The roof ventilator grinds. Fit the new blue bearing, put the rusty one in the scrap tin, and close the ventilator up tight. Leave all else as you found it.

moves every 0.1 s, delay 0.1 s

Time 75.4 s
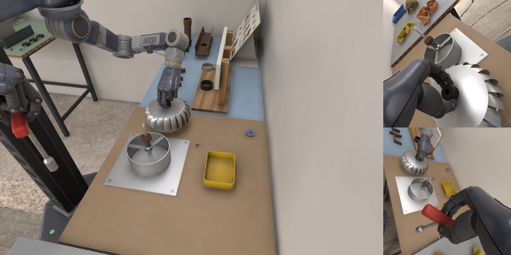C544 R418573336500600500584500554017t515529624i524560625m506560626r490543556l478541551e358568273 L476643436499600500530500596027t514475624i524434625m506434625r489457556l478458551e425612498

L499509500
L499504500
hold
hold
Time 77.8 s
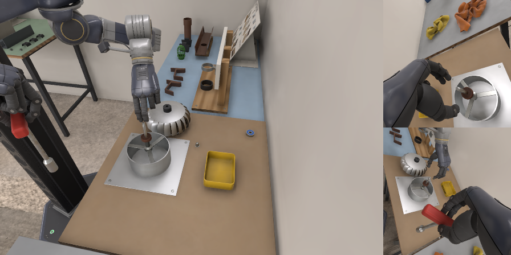C544 R418572336500600500584500554017t515529624i524560625m506560625r490543556l478541551e358567273 L464615387500600501483499599052t515487624i524420626m507420626r490460566l479461559e459597482

L497530495499495500500
L499532499
L499533501e483517505
L499532501e483514506
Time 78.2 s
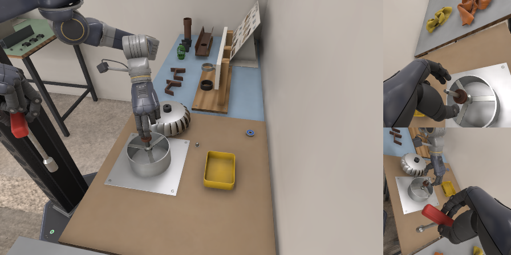C544 R418572336500600500584500554017t515529624i524560625m506560625r490543556l478541551e358567273 L463629385500600500478500598052t515487624i524420626m507420626r490460566l479461560e453606483

L499525501
L499517501
L499508501
hold
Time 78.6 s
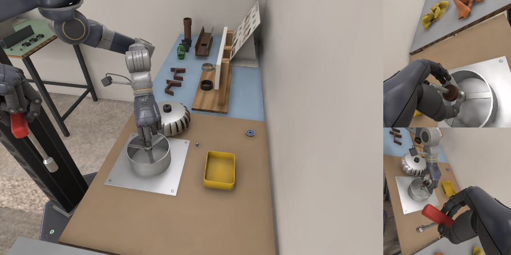C544 R418572336500600500584500554017t515529624i524560625m506560625r490543556l478541551e358567273 L463637385500600500479500598052t515487624i524420626m507420626r490460566l479461560e448610484

hold
Rt501524492 Lt500496500i500504500m500505500
Lt500495500i500505500m500506500
Lt500495500i500505500m500506500
Lt500496500i500505500m500506500
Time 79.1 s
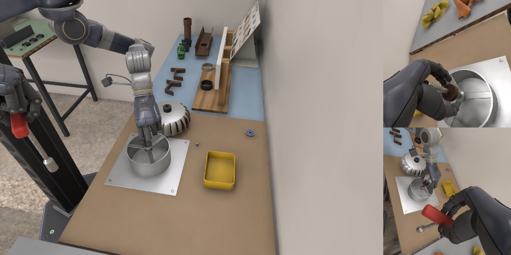C544 R418572336500600500584500554017t514529624i524560625m506560625r490543556l478541551e358567273 L463637385500600500479500598043t515483624i524424626m507425626r490460566l479461560e448610484

Lt500496500i500505500m500506500
Lt500496500i500506500m500506500
Lt500496500i500506500m500506500
Lt500496500i500506500m500506500
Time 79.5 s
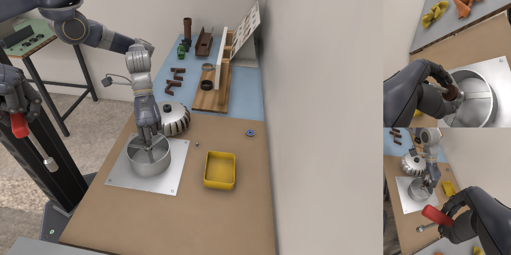C544 R418572336500600500584500554017t514529624i524560625m506560625r490543556l478541551e358567273 L463637385500600500479500598033t515478624i524431626m507431626r490460566l479461560e448610484

Lt500496500i500506500m500501499
Lt500494499i500504499m500505498
L499500501t502479494i499510497m499512495r500500498l500500498
Lt503467488i498516494m499518493r500500497
Lt503473491i498514495m499515494l501500497
Lt503471490i497515495m499517493r500500497
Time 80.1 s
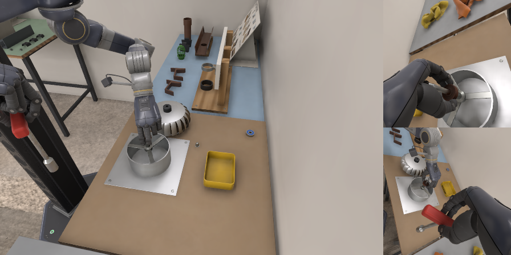C544 R418572336500600500584500554017t514529624i524560625m506560625r490543556l478541551e358567273 L463637385500600500479500598027t514475624i525434625m506434625r490460564l479461558e448610484

Lt504472491m499516494r500500497l501499498
Lt504471490l500500498
Lt505467488i497517495m500518493r500500497l500500498
Lt505464485i497519494m500520491l500500498
Lt505462484i497520493r500499497l500499498
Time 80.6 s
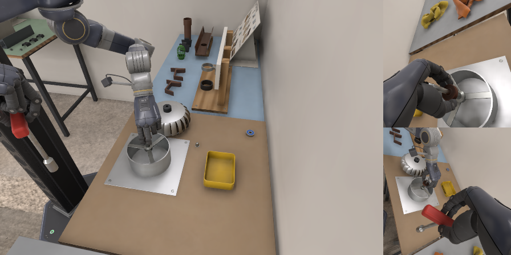C544 R418572336500600500584500554017t514529624i524560625m506560625r490543556l478541551e358567273 L463637385500600500479500598027t514475624i524434625m507434626r490460559l479460554e448610484

Ll500499498
L499498501r500499498l500499498
L499496501
L499493500
L499489500r500499499l500499499
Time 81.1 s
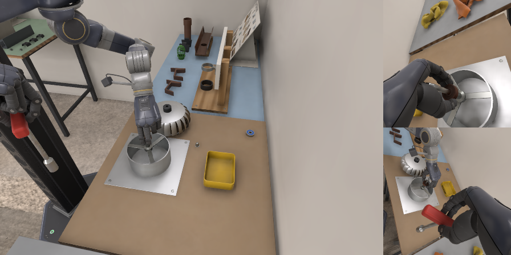C544 R418573336500600500584500554017t514529624i524560625m506560625r490543556l478541551e358567273 L463637385500600500479500598026t515475624i524434625m507434626r490459557l478459552e449609484

L499486501
L499485501
L499480500r499498499
L499479500
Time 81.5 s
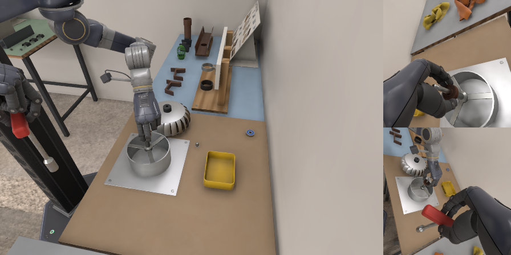C544 R418572336500600500584500554017t514529624i524560625m506560625r490543556l478541551e358567273 L463632385500600500479500598026t515475624i524434625m507434626r490458556l478458551e451607483

Rt503525492 L499481500
L499482501
L499481501
L499482500
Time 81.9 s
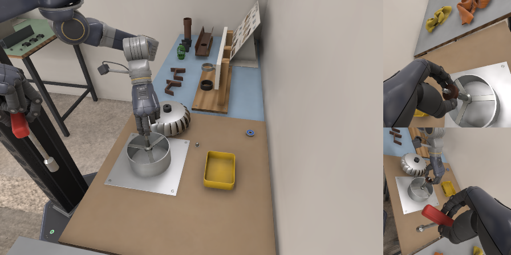C544 R418572336500600500584500554017t515529624i524560625m506560625r490543556l478541551e358567273 L463625385500600500479500598026t515475624i524434625m507434626r490457555l478458551e455604482

L499483500
L499483501
L499487501
L499492501e505494500
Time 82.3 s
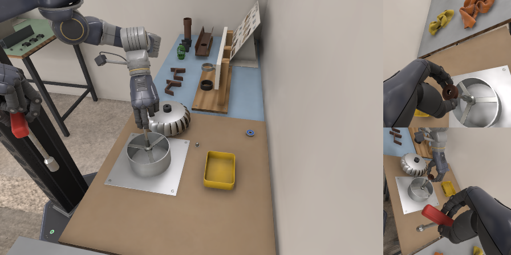C544 R418572336500600500584500554017t515529624i524560625m506560625r490543556l478541551e358567273 L463618385500600499479501598026t515475624i524434625m507434626r490457555l478458551e458600481

Le502496501
hold
L499499501
hold
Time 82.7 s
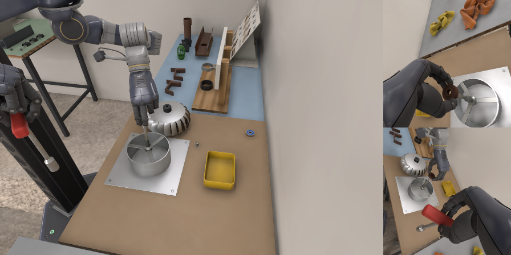C544 R418572336500600500584500554017t515529624i524560625m506560625r490543556l478541551e358567273 L463617385500600500479500598026t515475624i524434625m507434626r490457555l478458551e459599481

L499498500
L500494500500499500500
L503490500
L512491498500498500500
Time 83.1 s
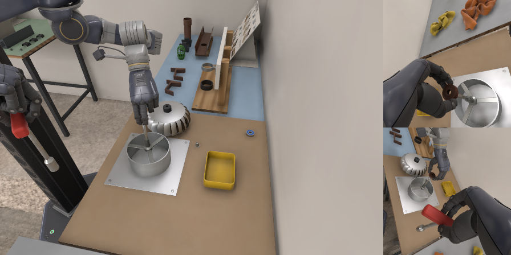C544 R418572336500600500584500554017t515529624i524560625m506560625r490543556l478541551e358567273 L464614385500600500478500597026t515475624i524434625m507434626r490457555l478458551e460597481

L522496495500496500500
L534505493500495500500e506498494
L542514491500495500500e504503493
L545520491500496500500e504506489
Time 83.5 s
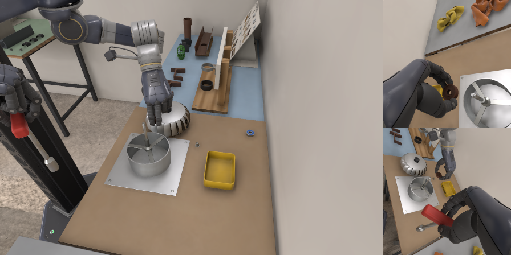C544 R418573336500600500584500554017t515529624i524560625m506560625r490543556l478541551e358567273 L475615382499600500472500596026t515475624i524434625m507434626r490457555l478458551e462596479

L545523491500496499500e504506489
L545525491500495499500e505505487
L544526490500495499500e505506485
L543527490499496499500e505506483
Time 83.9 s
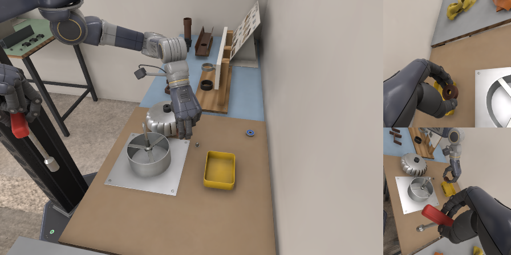C544 R418572336500600500584500554017t515529624i524560625m506560625r490543556l478541551e358567273 L498627377499600500465499594026t515475624i524434625m507434626r490457555l478458551e465599471

L543528491499496499500e506505481
L542530492500495499500e506505479
L539532492500495499500e506505478
L531533493500496499500e503507480
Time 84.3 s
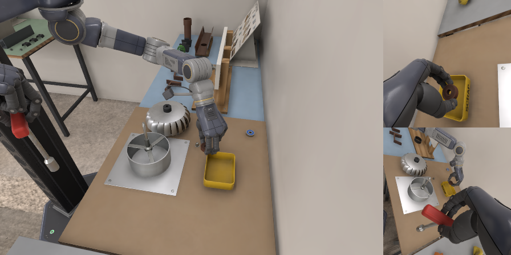C544 R418572336500600500584500554017t515529624i524560625m506560625r490543556l478541551e358567273 L516641373499600500459499591026t515475624i524434625m507434626r490457555l478458551e467601463

L523531495500496499500e501508483
L513523497e499507489
L503515499e498506495
L499507500e498503498
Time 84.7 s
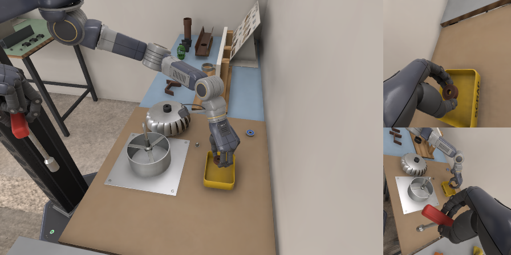C544 R418572336500600500584500554017t515529624i524560625m506560625r490543556l478541551e358567273 L523652371500600500456499590026t515475624i524434625m507434626r490457555l478458551e467604457

Rt502525491m500489495 L499501501499499500500e499501499
Le500500499
L499499501500500500500
L499500500t503465485i498519493m499518492
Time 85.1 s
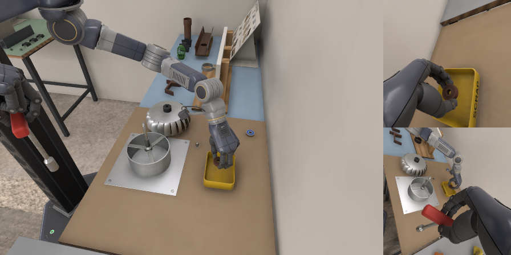C544 R418572336500600500584500554017t515529624i524560625m506560625r490543556l478541551e358567273 L523652371499600500455500589026t515475624i524434625m507434626r490457555l478458551e467604458

L500504500t502469488i498516494m499516493
L500509500t501472490i498515495m499515494
L499516500t501474492i497513496m499514495
L499521500t502476492i497512496m499513495
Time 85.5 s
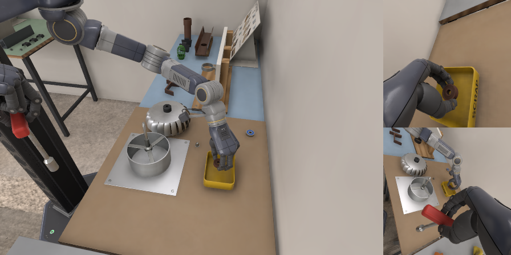C544 R418572336500600500584500554017t515529624i524560625m506560625r490543556l478541551e358567273 L523657371499600500455500589027t514475624i525434625m506434626r490457555l478458551e466606457

L499519501500500499500t502477493i497511497
L499514501i498511497m500512495
L500510501t502478494e500502497
L499508500t502479494m500512496e501501497
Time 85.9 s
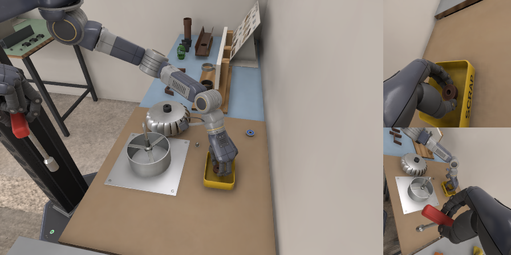C544 R418572336500600500584500554017t515529624i524560625m506560625r490543556l478541551e358567273 L523664371500600500455500589027t515475624i524434625m507434626r490457555l478458551e464608455

Le500501498
hold
Li498510497m499511496
Lt501479494
